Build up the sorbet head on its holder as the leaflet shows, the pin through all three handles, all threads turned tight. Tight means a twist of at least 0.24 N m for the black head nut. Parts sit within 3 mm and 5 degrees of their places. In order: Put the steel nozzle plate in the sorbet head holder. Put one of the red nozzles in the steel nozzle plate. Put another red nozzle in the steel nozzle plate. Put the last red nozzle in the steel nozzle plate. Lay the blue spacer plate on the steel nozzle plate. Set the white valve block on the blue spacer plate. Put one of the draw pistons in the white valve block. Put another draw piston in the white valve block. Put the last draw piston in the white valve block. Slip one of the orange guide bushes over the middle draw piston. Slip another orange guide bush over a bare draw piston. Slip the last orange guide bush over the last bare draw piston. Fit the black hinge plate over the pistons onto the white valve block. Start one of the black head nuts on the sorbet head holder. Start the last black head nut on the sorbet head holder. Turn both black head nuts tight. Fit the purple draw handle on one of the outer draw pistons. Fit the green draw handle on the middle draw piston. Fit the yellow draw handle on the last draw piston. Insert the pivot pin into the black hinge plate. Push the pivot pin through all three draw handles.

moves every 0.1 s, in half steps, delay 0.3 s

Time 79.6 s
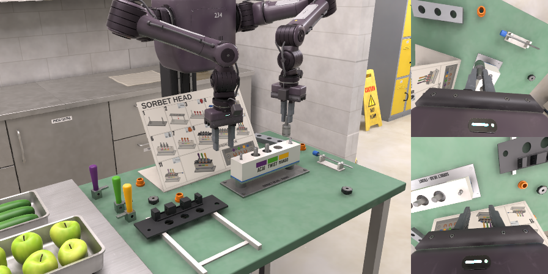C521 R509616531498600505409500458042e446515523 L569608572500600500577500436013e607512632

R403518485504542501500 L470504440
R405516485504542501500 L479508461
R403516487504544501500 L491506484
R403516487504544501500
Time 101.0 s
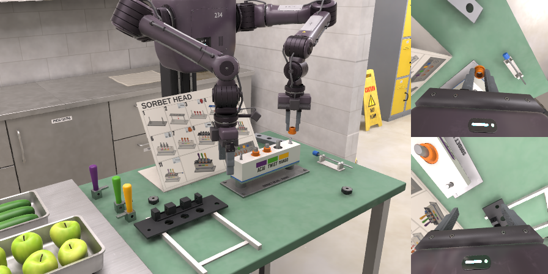C521 R513622512500600500517500401098e450514523 L576619578500600500599500483022e611522637

R428524435500472500500e469526502 L452480430e441478429
R431524438498472501500 L462488443e453494446
R438520445498474501500 L475494462
R451516459498480501500 L489498485
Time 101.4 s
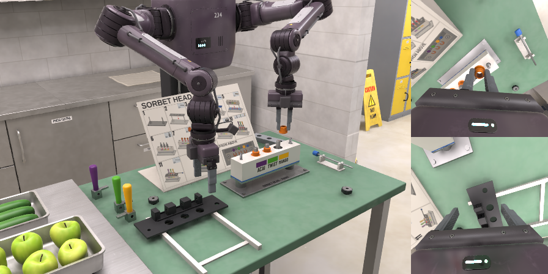C521 R495629495500600500541500409098e438520523 L563610558500600500599500483022e600513619

R467510471498486501500
R483502487500492500500 L501500504
hold
hold
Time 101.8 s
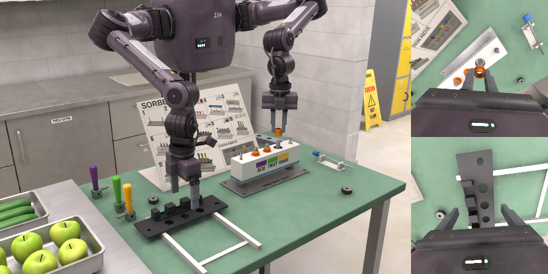C521 R482634483500600500556500417098e434522524 L558609550500600500599500483022e593512610

R501498502
hold
hold
R502498506 L502498506
R504496507 L504498505
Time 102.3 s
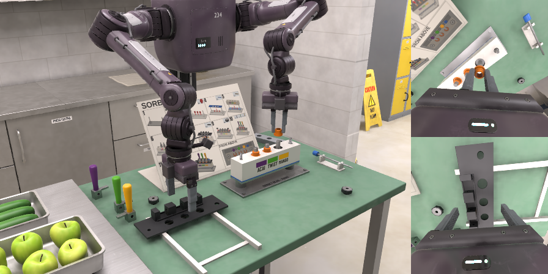C521 R481634481500600500558500418098e434522524 L558610550500600500599500483022e593513610

hold
L501498504
hold
hold
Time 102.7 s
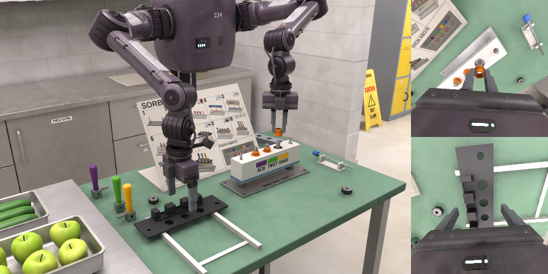C521 R481634482500600500558500418098e434522524 L558610551500600500599500483022e593513611

L501514504
L502528506
L502530506
L501526504
L499532504
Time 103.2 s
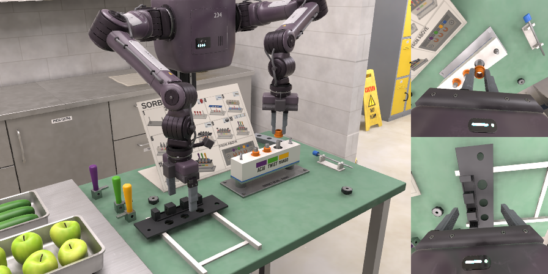C521 R482634482500600500558500418098e434522524 L558611551500600500599500483022e593513610

L499536504
L501532504
L501522502
hold
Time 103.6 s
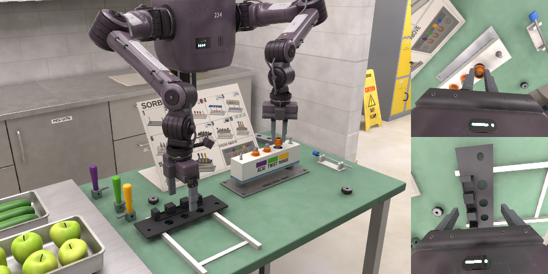C521 R482634482500600500558500418098e434522524 L559619551500600500599500483022e593517609

hold
L501500504
hold
R501502504 L501500504500500500512
R501516504
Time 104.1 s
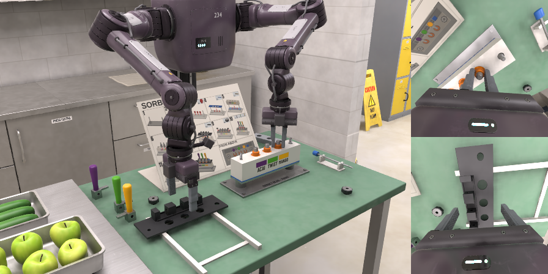C521 R482634482500600500558500418098e434522524 L559623551500600500599500483022e593521609

R499530503
R499536503
R499534503
R501528504
R501518504
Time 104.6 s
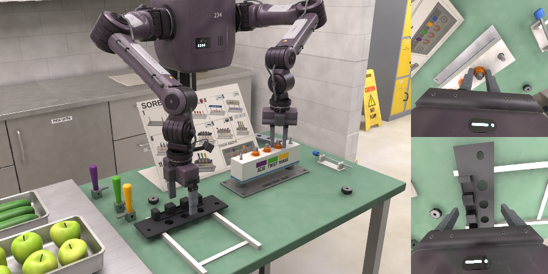C521 R482637482500600500558500418098e435524523 L559623551500600500599500483027e593521609

R501508504
hold
hold
R499496503500500500468
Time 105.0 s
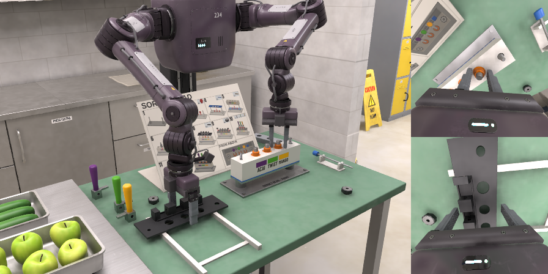C521 R482644482500600500558500418098e438528523 L559623551500600500599500483034e593521609

hold
hold
R499498504
hold
hold
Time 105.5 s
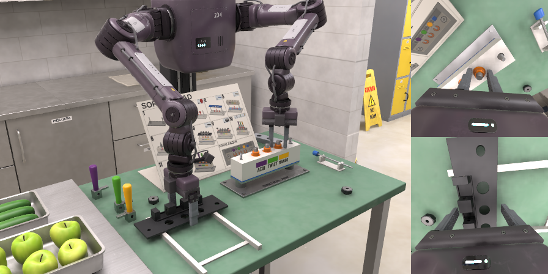C521 R482645482500600500558500418098e438528523 L559623551500600500599500483034e593521609

R501494504 L499496504
R501474504 L499478504e495484497
R504448505 L506458504500498500516
R517428520 L531454505500490500500
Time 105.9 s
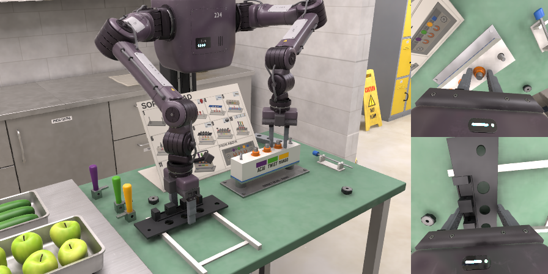C521 R481645482500600500558500418080e438528523 L559623551500600500599500483034e593521609

R533418538 L559464506500482500500
R550418551 L582484507500476500500
R561426558 L595506507500472500500
R567438564 L599522506500470500500
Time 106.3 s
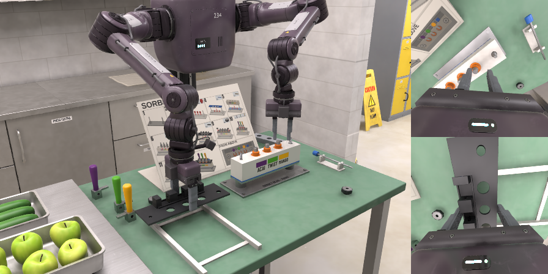C521 R484633484501600500558500418080e434523524 L563615551500600500599500488034e594516611

R569448570 L596528504500470500500e516514518
R572460573 L594530505500472500500
R575470574e555484495 L592532506499472498500
R576480578 L592536506497472499500
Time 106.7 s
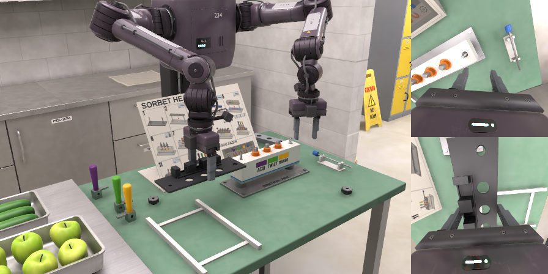C521 R497618497500600500558500418080e435517524 L584617552500600500600500510050e600517618

R579486580 L592536506497472499500
R579494580 L593538508500472500500
R578498578500500500500 L590538504500472500500
R577500576 L583536504499474498500
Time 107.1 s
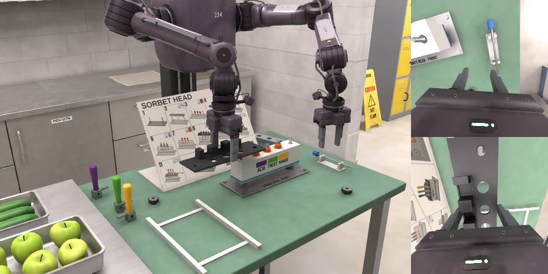C521 R514613514500600500558500418080e445513523 L605625553500600500595500531050e602522620

R577500576 L577532504499476498500
R573500575 L561524505499480498500
R567500571 L539516504499486498500
R555498558 L518506503
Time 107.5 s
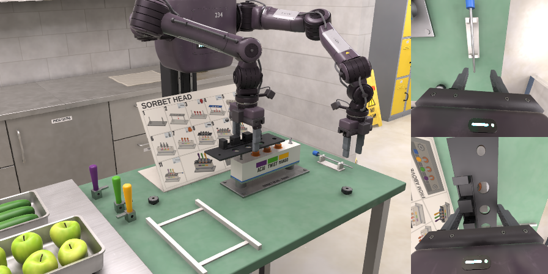C521 R531613531500600500557500418080e461515524 L625634554500600500586500550050e601530618

R536498541
R517498520 L495496504
R502498506
L493498504500500500500
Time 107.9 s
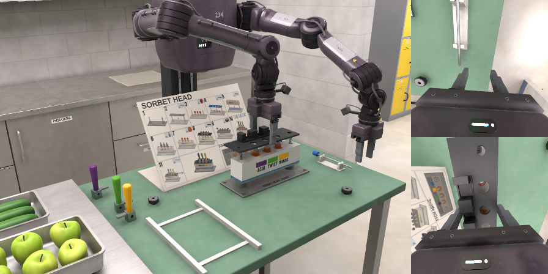C521 R546614545500600500558500418080e477517529 L633637554500600500582500558050e596537613

hold
hold
hold
R494498500 L494496506
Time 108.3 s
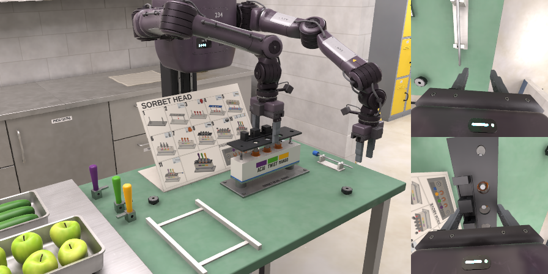C521 R547614546500600500558500418080e480517530 L633637554500600500582500557050e596537613

L492494507
R494498500 L492494507
hold
hold
hold
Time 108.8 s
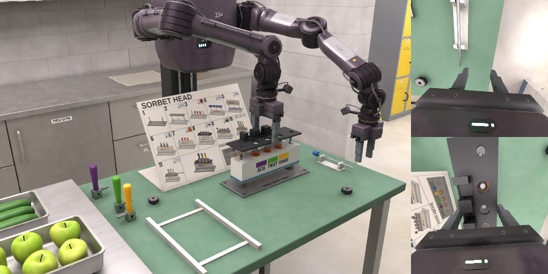C521 R547614546500600500558500418080e480517530 L633637554500600500582500557050e596536614

R498510501
R496522501e507508502
R496530501
R498530501
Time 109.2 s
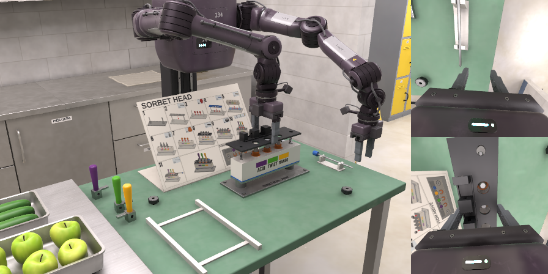C521 R546614546500600500558500418080e479517530 L632637554500600500582500557050e597536614

R496526501
R496520501
R496510501
hold
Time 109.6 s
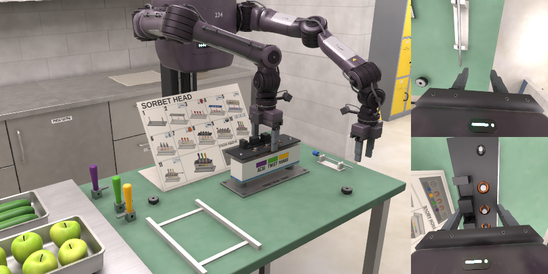C521 R546621546500600500558500418080e481520530 L632637554500600500582500557050e597536614

hold
R496502501500500500512 L495498504
hold
hold
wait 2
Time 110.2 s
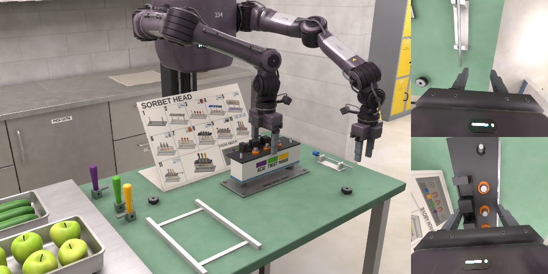C521 R546623546500600500558500418080e481522530 L632637554500600500582500557050e597536614

R499498503
R499486503
R498466501
R487450492500496500500
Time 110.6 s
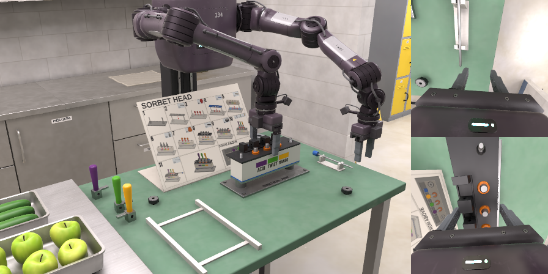C521 R546624546500600500558500418092e481522530 L632637554500600500582500557050e597536614

R468444481500490500500
R446458465500484500460
R425484451500476500460
R414502444500472500460
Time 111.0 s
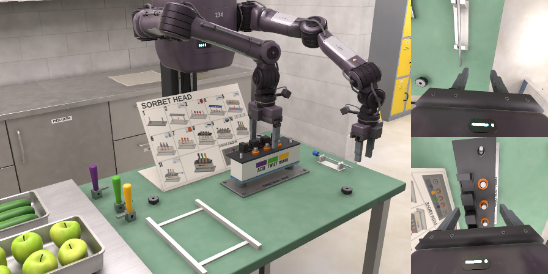C521 R545616545500600500560500420092e479518529 L632637554500600500582500557050e597536614

R414506442500470500500
R416510443500470500500
R419516444500472500473
R423530450501474502500e447500498
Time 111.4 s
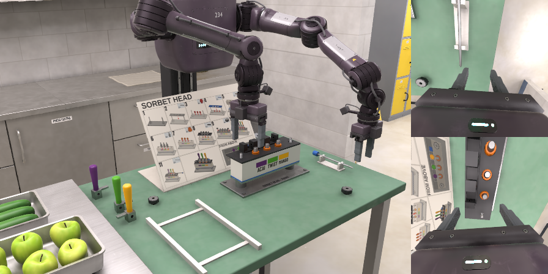C521 R529613533500600500573500432085e464513525 L632637554500600500582500557050e597536614

R430548453500476500500
R443564462498480501500
R458576474498486501500
R476572485500492500500
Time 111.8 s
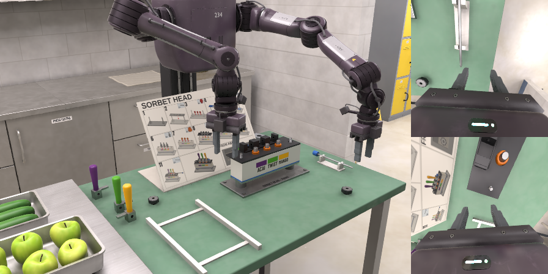C521 R512618521500600500586500449052e448513523 L632637554500600500582500557050e597536614

R489556493
R496534501
hold
hold
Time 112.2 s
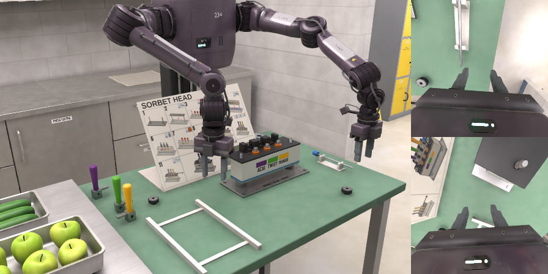C521 R504633515500600500591500457050e444519523 L632637554500600500582500557050e597536614

hold
hold
hold
hold
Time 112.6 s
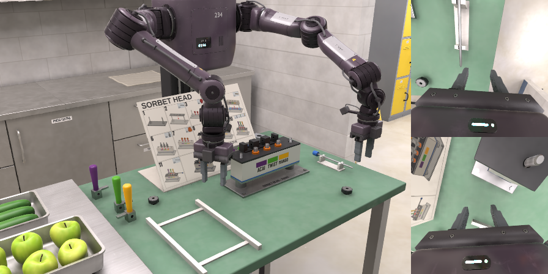C521 R504637515500600500591500458050e445522522 L632637554500600500582500557050e597536614

R503498501
hold
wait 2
B500498496
B501493482
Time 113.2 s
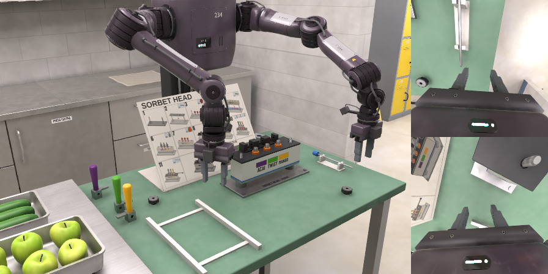C521 R504637515500600500591500458050e445522522 L632637554500600500582500557050e597536614

B502487464
B502481450
B502477442
B502477442
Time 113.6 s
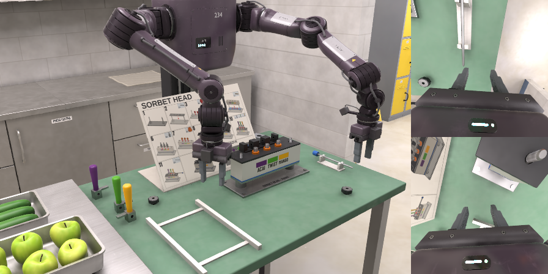C521 R503637515500600500590500457050e441522522 L631637553500600500582500557050e595536611

B501480449
B501486462
B501493480
hold
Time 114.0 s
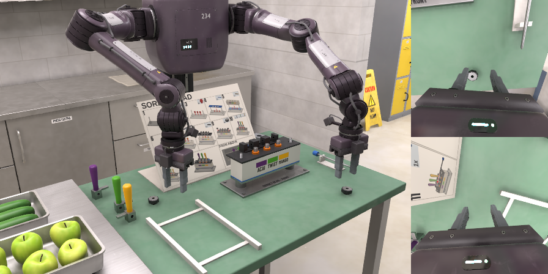C521 R471638507500600500581500441050e414522525 L603637521500600500591500541050e581536587

hold
hold
hold
hold
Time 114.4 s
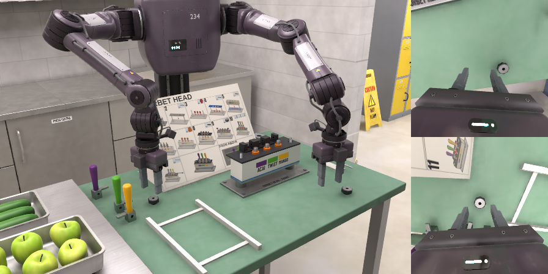C521 R457637506501600500576499435050e403522528 L591637510501600500594499534050e573536577

hold
hold
hold
L504498507
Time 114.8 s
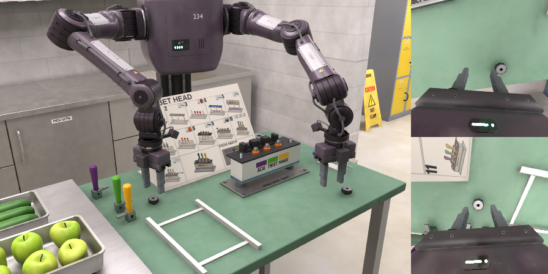C521 R459637506500600500576500436050e403522528 L592637510500600500594500534050e573536577

L516500511
L531500517
L547502522
L554502524
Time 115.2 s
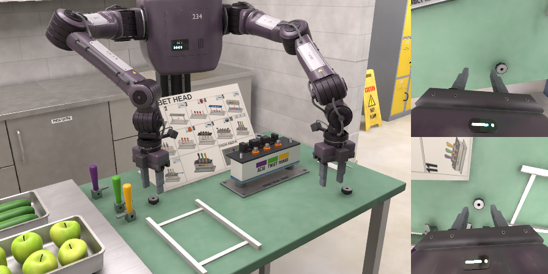C521 R458637506500600500576500436050e403522528 L592637510500600500594500534050e573536577

L547502522
L533500519
L514500512
hold
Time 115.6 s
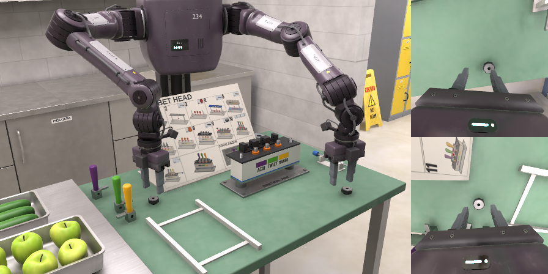C521 R458637506500600500576500436050e403522528 L602638514500600500594500534050e574538578

hold
hold
L497518509
L495540512
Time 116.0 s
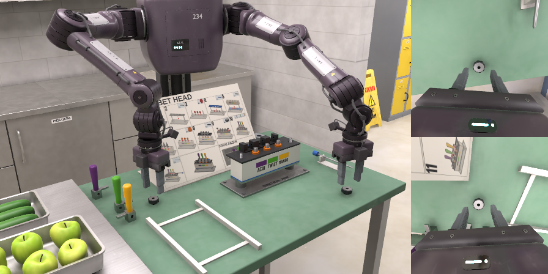C521 R459637506500600500576500436050e403522528 L607638515500600500594500534050e573540578

L493540511
L496526508
L496512506498500501500
hold
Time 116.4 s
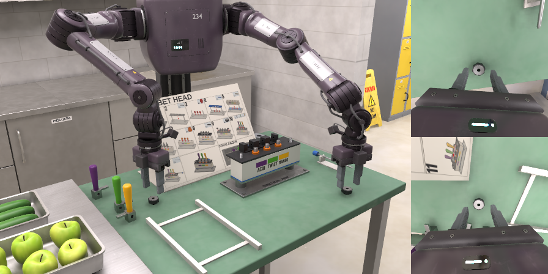C521 R458637506500600500576500436050e403522528 L607642516500600500594500534050e570544577

L497496509
L497496509500500500468
hold
hold
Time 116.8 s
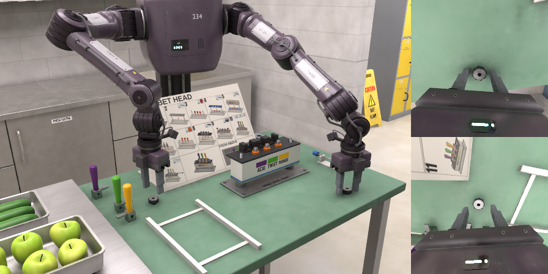C521 R458637506500600500576500436050e403522528 L607647515500600500594500534050e567548577

hold
hold
hold
L497494509
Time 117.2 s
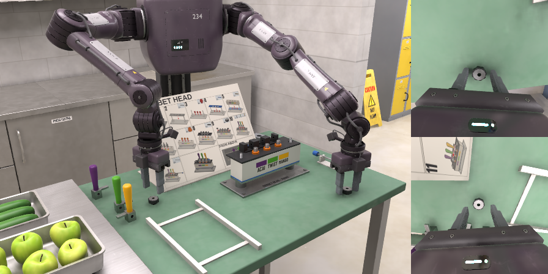C521 R458637506500600500576500436050e403522528 L607647516500600500594500534044e567548577

L497476509
L494458515500498500500
L483450526500496500500
L474450536500496500500
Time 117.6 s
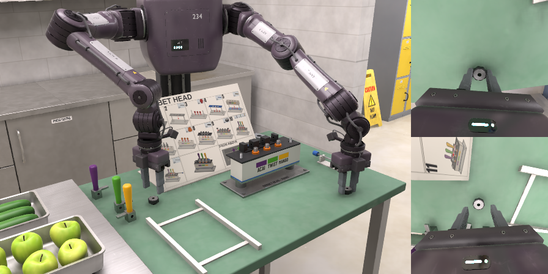C521 R458637506500600500576500436050e403522528 L607647516500600500594500534030e567548577

L471448541501496502500
L462454552501492502500
L452454560500490500500
L445454564500490500500
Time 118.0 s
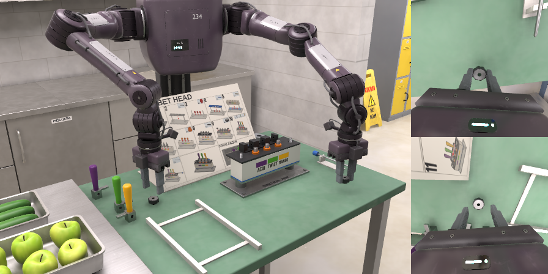C521 R459637506500600500576500436050e403522528 L604638519501600499593500537030e583538585

L444452567501490502500e536476551
L445452571503490501500e528468546
L445452569503490501500e521464544
L445454569503488501500e517462539
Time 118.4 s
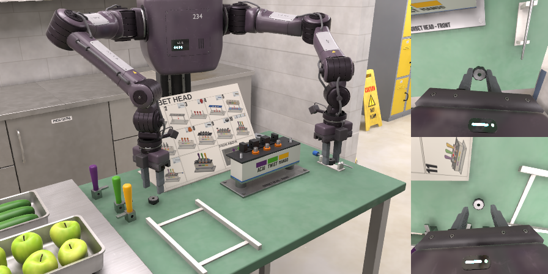C521 R459637506500600500576500436050e403522528 L595627531501600499590500543030e596531601

L445454569503488501500e514462537
L446456568503490501500e512468536
L450458565503490501500e508470531
L458466552503492501500e505480522
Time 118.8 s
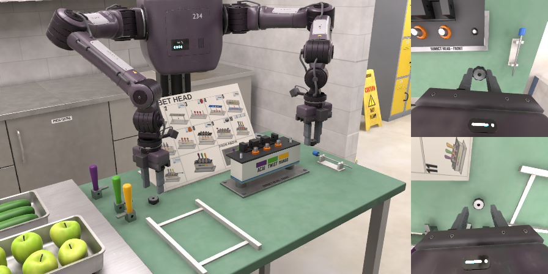C521 R459637506500600500576500436050e403522528 L585618543501600499587500549030e602523613

L470476537503494501500e502482512
L484486522e499486503
hold
L497500503
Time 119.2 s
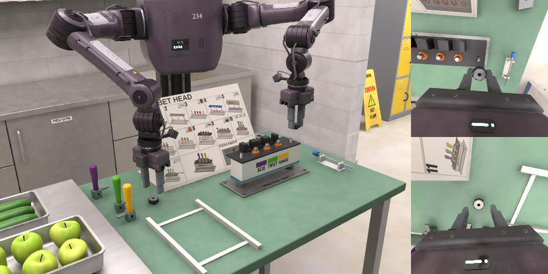C521 R459637506500600500576500436050e403522528 L573607558501600499583500556030e604517622

hold
hold
hold
hold
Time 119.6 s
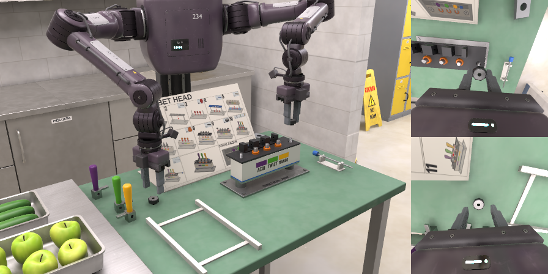C521 R459637506500600500576500436050e404522528 L571605560500600500582500557030e604515623

L499500498
hold
hold
hold
L499500503
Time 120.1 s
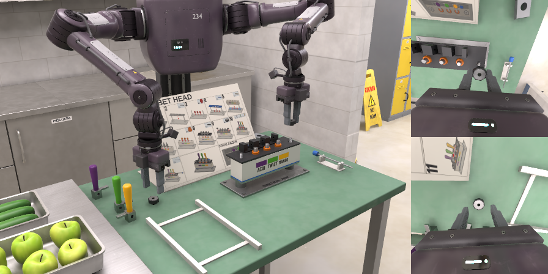C521 R459637506500600500576500436050e403522528 L571606560500600500582500557030e604516622

L498516501
L498534501
L498540501
L500538500
L498532501
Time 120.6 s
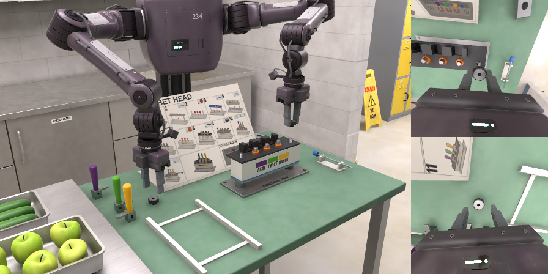C521 R459637506500600500576500436050e403522528 L571607560500600500582500557030e604516622

L498524501
L499518503
L499514503
L499508503
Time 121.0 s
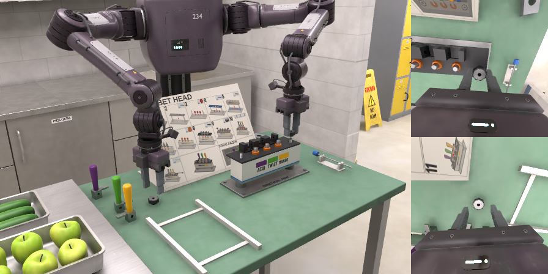C521 R459637506500600500576500436050e403522528 L571616559500600500582500557030e604519619

hold
hold
R499516503
R497532503
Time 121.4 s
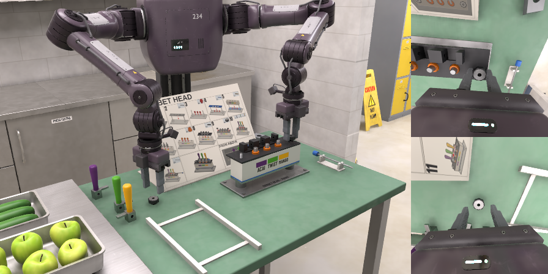C521 R459637506500600500576500436050e403522528 L571619559500600500582500557030e604521619

R497536505
R499532503
R499526503500498500500
R499518503
